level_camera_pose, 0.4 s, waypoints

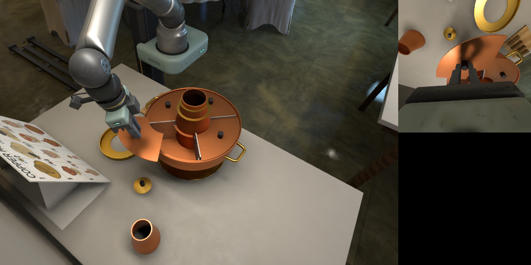R -146 524 402, 26 97 5, -16 -1 99, 17. Base. Camera 1456, 5 79 61, 100 -6 0
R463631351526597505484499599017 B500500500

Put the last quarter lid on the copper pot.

R484633349525596510462500593000
